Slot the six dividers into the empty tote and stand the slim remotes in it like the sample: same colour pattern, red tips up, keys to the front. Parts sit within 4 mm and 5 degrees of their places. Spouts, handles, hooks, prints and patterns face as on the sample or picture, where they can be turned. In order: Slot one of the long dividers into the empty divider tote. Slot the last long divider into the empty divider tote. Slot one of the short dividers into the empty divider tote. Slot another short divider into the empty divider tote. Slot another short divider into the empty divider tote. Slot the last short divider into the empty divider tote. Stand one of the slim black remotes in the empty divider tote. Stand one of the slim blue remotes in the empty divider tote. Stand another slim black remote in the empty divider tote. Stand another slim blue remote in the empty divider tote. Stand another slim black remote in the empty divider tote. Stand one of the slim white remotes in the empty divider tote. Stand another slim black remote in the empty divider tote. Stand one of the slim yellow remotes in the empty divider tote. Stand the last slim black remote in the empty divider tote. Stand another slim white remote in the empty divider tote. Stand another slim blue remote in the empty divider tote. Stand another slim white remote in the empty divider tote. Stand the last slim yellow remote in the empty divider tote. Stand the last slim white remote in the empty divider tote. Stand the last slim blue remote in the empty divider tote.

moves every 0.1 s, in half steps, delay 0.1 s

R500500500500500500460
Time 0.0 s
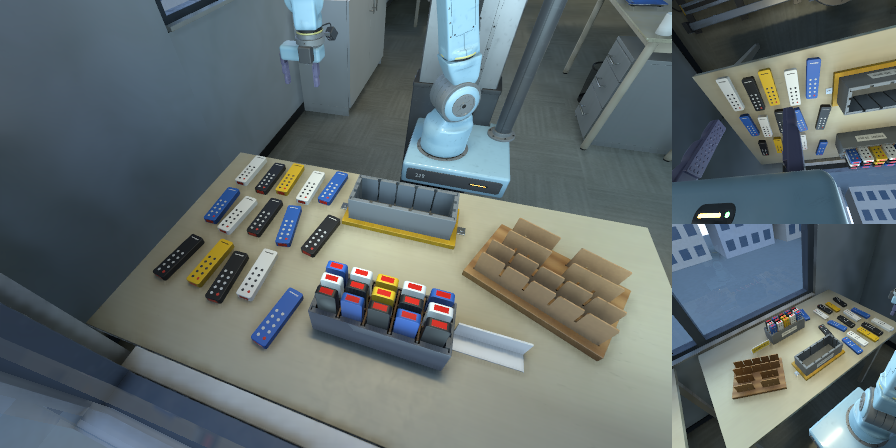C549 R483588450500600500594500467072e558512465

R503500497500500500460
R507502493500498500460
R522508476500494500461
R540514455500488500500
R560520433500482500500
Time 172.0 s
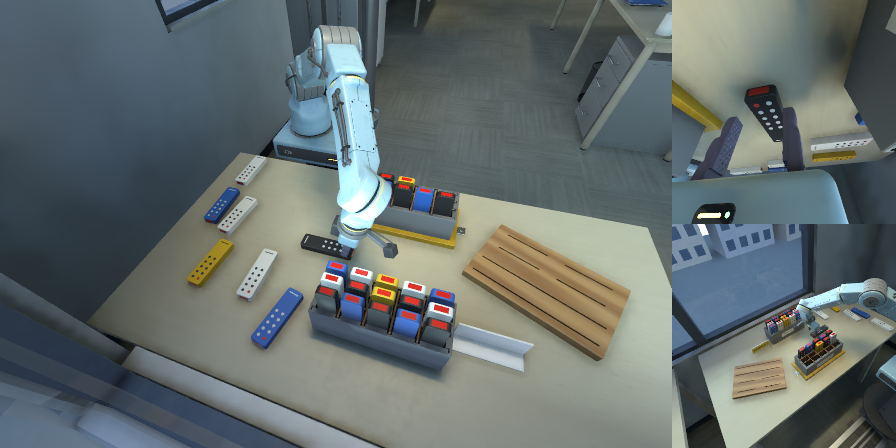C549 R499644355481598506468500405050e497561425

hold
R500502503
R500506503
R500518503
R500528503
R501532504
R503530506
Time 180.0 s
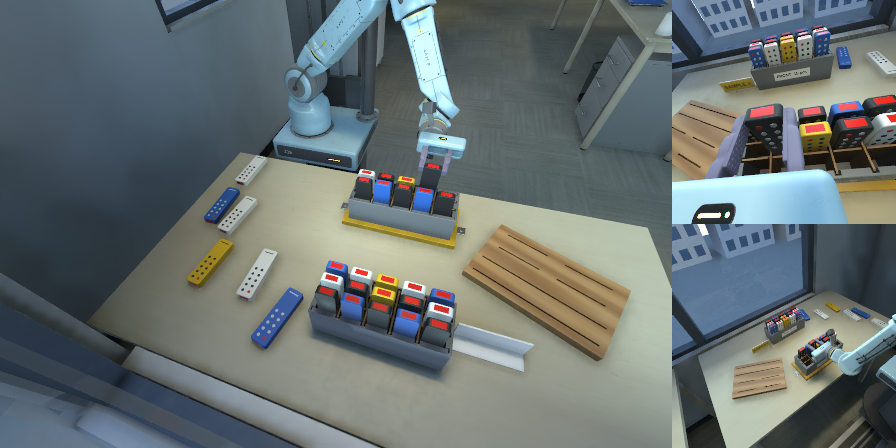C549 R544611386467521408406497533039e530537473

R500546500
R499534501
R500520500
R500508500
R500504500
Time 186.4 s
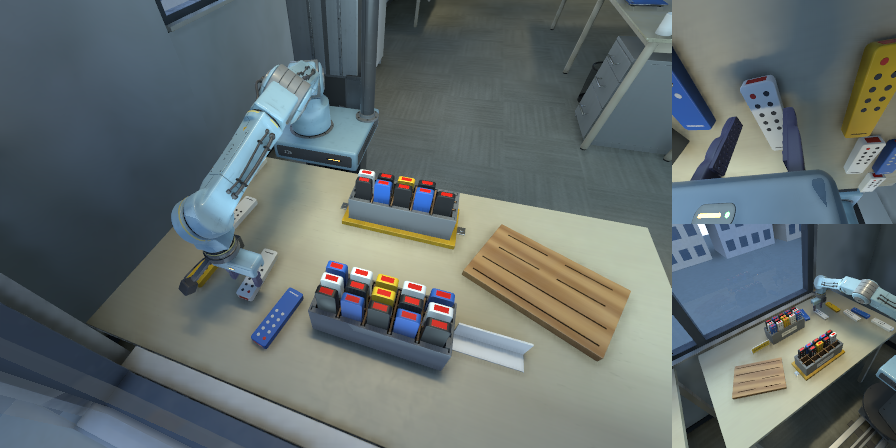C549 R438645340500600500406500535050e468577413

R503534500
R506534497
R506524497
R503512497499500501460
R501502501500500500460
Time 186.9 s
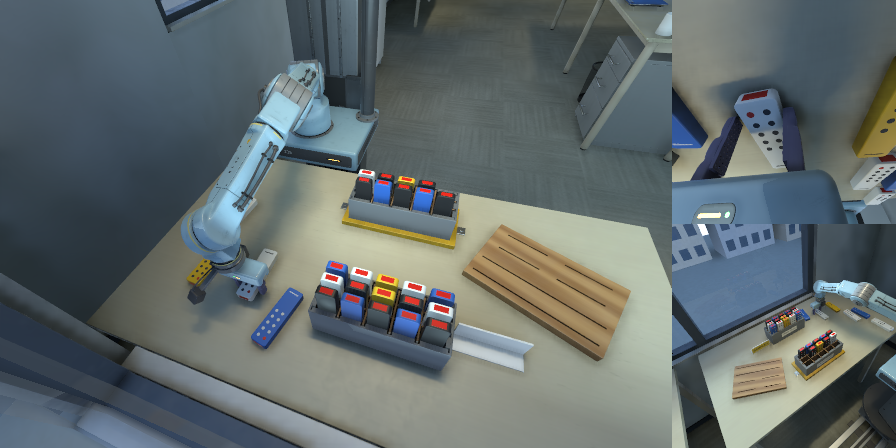C549 R438653339500600499406500534050e469581412

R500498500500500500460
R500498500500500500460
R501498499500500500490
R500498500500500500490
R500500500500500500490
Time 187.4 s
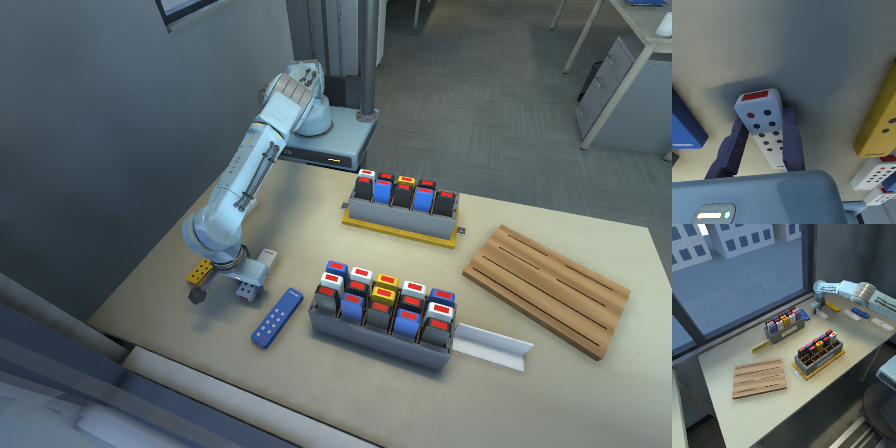C549 R439653339500600499406500534039e469581412

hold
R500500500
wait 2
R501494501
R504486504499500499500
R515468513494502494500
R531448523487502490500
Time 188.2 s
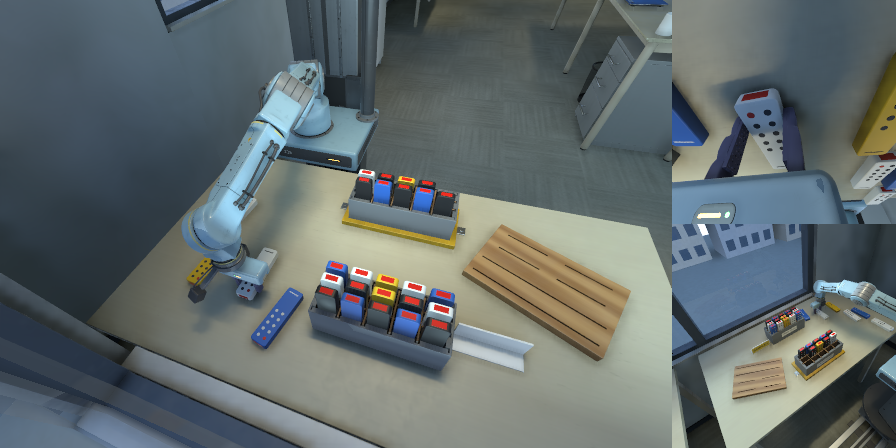C549 R439651340500600499406501534039e470579412

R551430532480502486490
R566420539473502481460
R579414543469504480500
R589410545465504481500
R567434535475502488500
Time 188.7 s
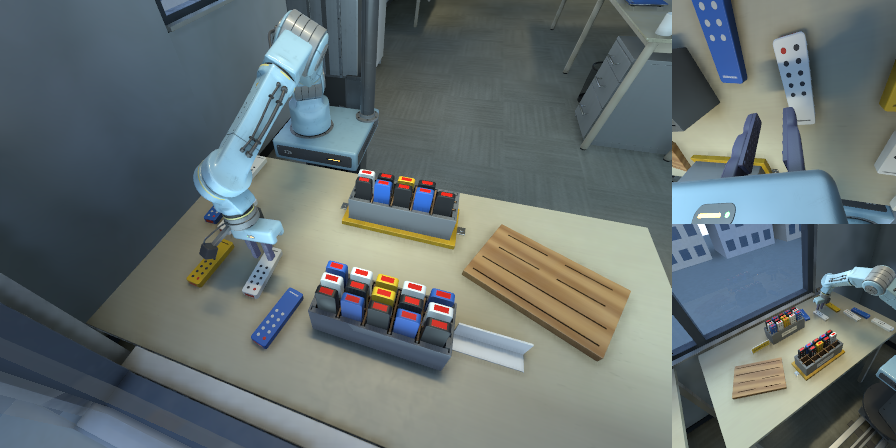C549 R454633349514597478408521534020e480552426

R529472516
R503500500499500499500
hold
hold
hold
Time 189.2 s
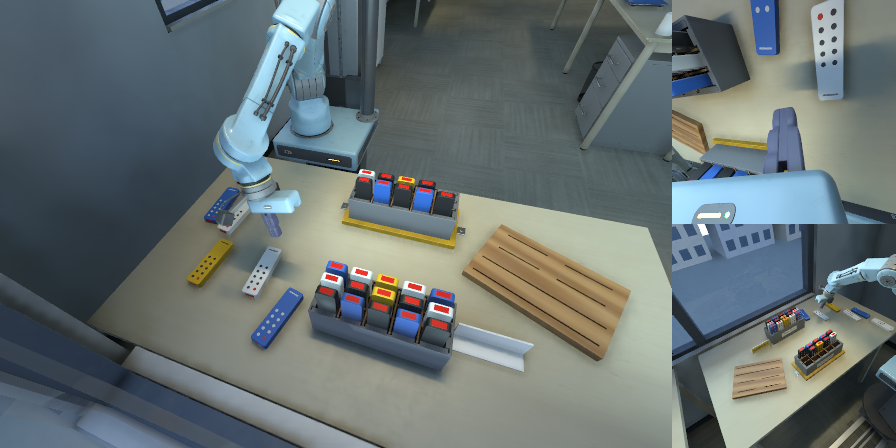C549 R462624353519592467410530532000e484541436

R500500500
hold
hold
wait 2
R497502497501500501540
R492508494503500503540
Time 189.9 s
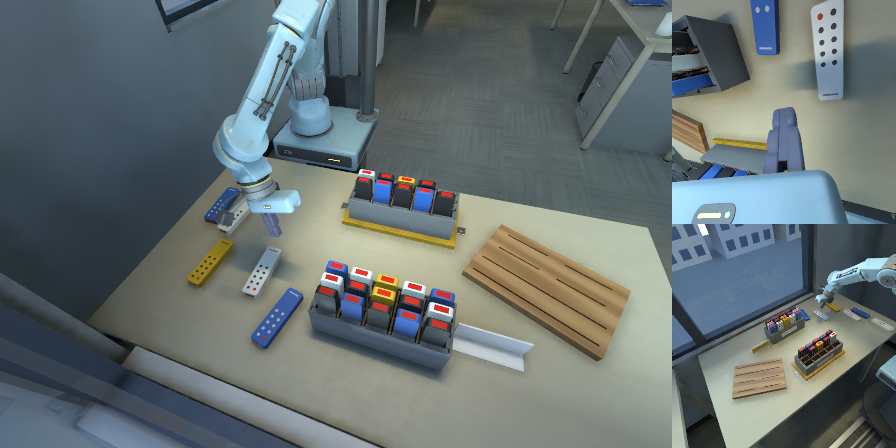C549 R462624353519592467410530532000e484541436

R479520487508498506540
R464532477514498509538
R448548467521498513500
R441556462525496514500
R437558461527496516500
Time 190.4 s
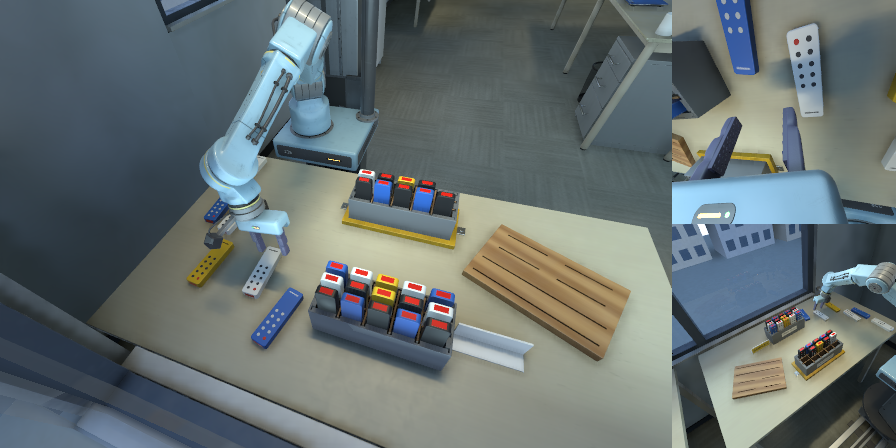C549 R453632347512597480407518533050e481551427

R441552462524496516500
R454542470520496512500
R465530478514498509500
R479516487508500506500
R492508494
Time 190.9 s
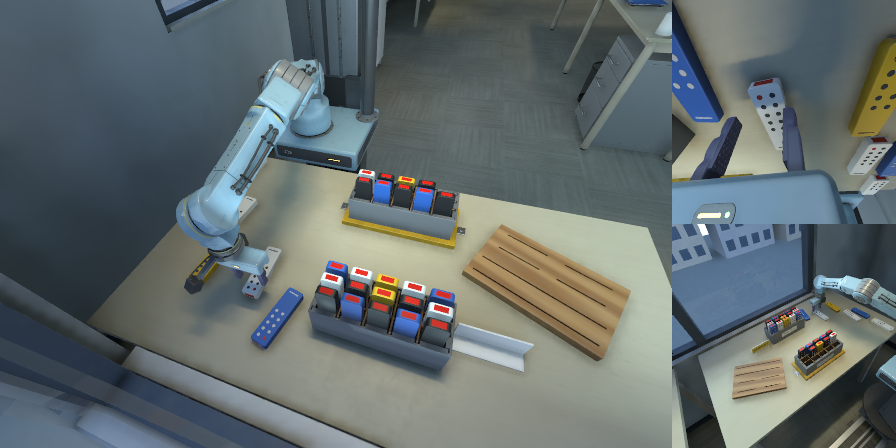C549 R440644339501600498406501533050e470575414

R499502499
hold
hold
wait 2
R501504499
R501508499501498501500
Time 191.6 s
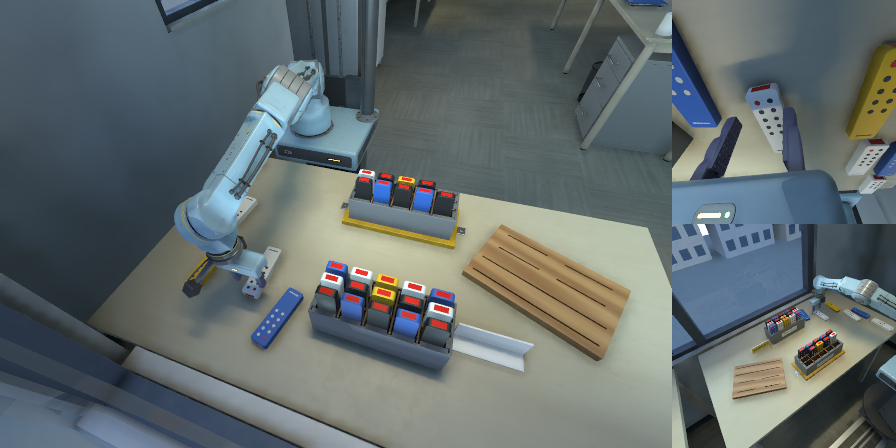C549 R440644339500600499406501533050e469577413

R500518500
R500528500
R503534500
R504532499
R504520499
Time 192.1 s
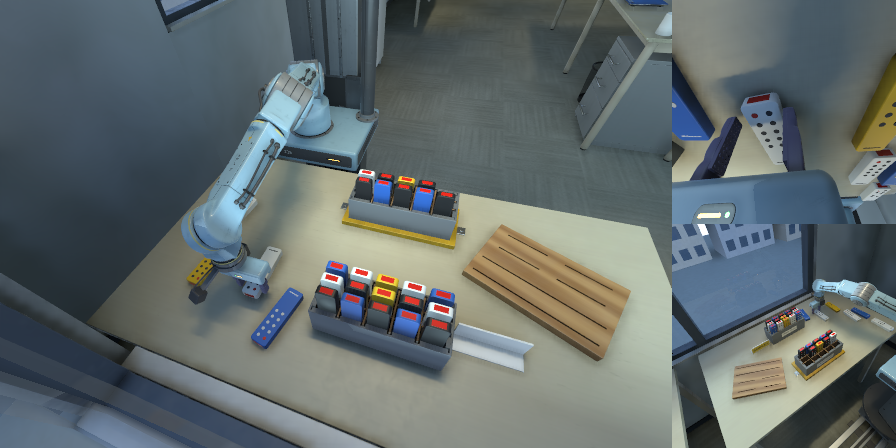C549 R440651338500600500405500532050e469580412

R504512499500500500460
R501504499500500500460
R500498500500500500460
R500498500500500500460
hold
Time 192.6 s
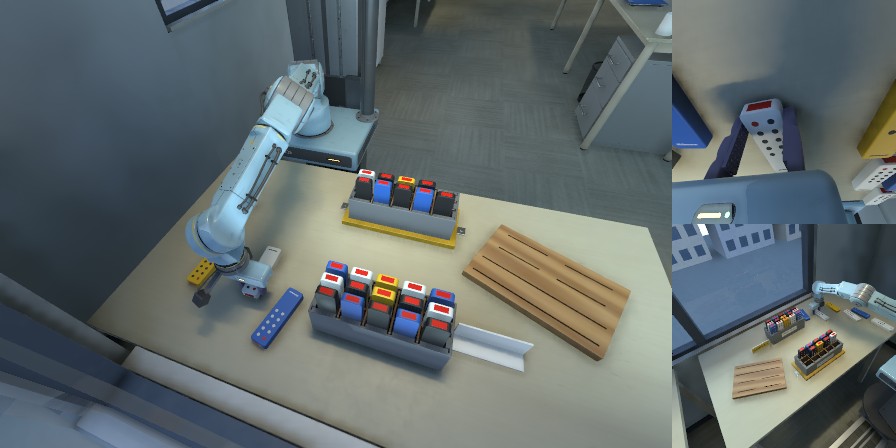C549 R440653338500600500405500532039e470582412

hold
hold
R500494503
R503486506499500499500
R515468513493500496500
R531448523487502490500
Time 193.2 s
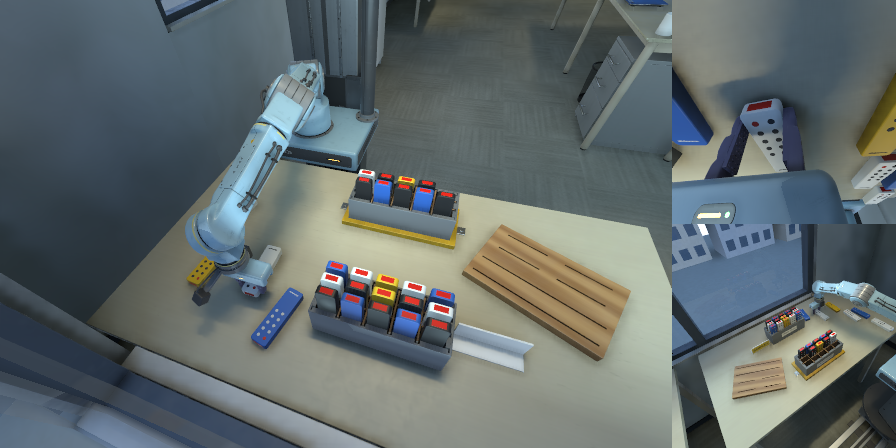C549 R441651339500600499405500532039e470580412

R549428533479502484500
R563420539475502480500
R576416543471504481500
R584412546466504483500
R591408551465502484500
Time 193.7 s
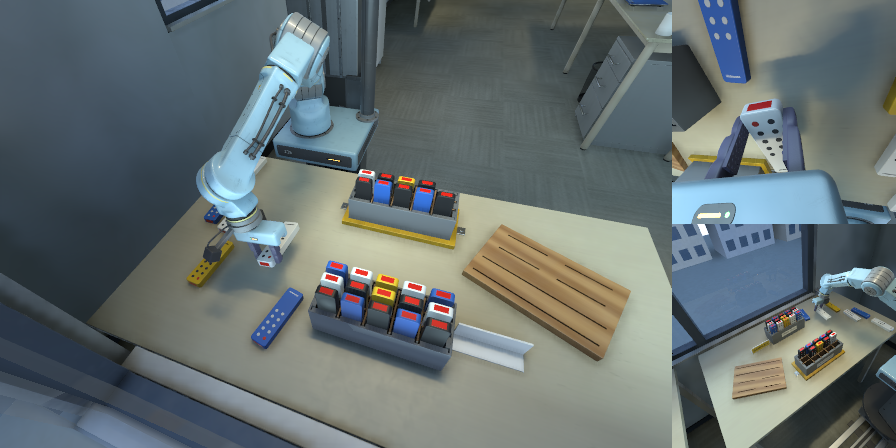C549 R455633347514597479407520532039e481553426

R588408551465502487500
R590408549466502494500
R588410551467502498500
R590412549467500501500
R588414548467500507500
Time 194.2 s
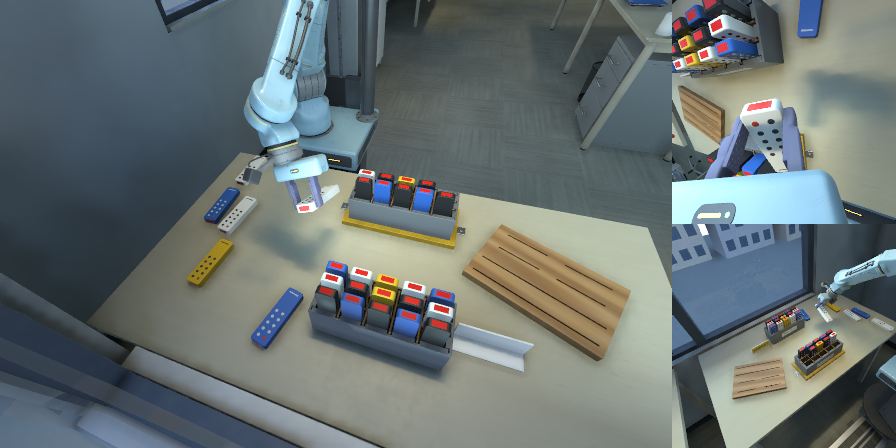C549 R480608361521583448410537523039e489526455

R590430544469500511500
R593448538469500514500
R573470524474502514500
R552488513480502511500
R538496508484500510500
